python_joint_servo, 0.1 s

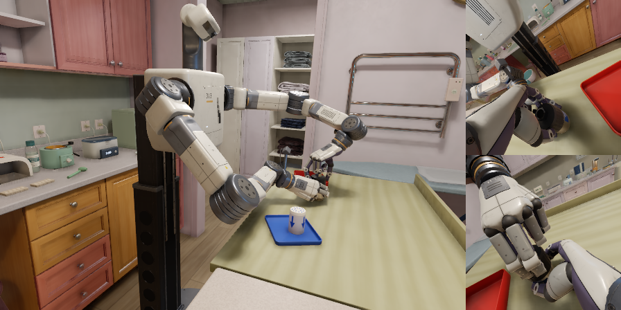R joints 47 12 -91 100 -17 -63 149, 491 176 914, 30 81 -50, 94 -34 1, 48, tips 15 15 124, 23 78 125, 7 79 125, -10 42 56, -22 42 51. L joints 88 35 -102 79 124 -94 -118, 492 179 967, 0 0 -100, 94 35 0, 51, tips 15 -14 124, 24 -80 126, 6 -80 125, -10 -40 65, -21 -39 59. Torso joints 749. Base. Camera 526 -860 1281, -34 91 -23, 93 35 3
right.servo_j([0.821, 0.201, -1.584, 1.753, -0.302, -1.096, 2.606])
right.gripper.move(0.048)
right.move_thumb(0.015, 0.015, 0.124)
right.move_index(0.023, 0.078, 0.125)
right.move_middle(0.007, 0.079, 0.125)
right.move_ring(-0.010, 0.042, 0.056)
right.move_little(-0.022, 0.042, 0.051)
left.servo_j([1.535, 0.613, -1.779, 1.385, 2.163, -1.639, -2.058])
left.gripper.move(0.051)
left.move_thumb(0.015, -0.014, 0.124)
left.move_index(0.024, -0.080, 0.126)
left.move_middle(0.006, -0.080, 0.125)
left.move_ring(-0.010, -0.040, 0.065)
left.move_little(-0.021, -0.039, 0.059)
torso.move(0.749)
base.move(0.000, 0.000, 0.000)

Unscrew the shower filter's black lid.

right.servo_j([0.821, 0.200, -1.585, 1.750, -0.300, -1.095, 2.605])
right.gripper.move(0.034)
right.move_thumb(0.018, 0.060, 0.108)
right.move_index(0.021, 0.051, 0.118)
right.move_middle(0.005, 0.056, 0.118)
right.move_little(-0.021, 0.041, 0.051)
left.servo_j([1.531, 0.634, -1.772, 1.398, 2.174, -1.608, -2.005])
left.gripper.move(0.034)
left.move_thumb(0.019, -0.059, 0.109)
left.move_index(0.022, -0.057, 0.121)
left.move_middle(0.005, -0.058, 0.118)
left.move_ring(-0.010, -0.040, 0.063)
left.move_little(-0.020, -0.039, 0.057)
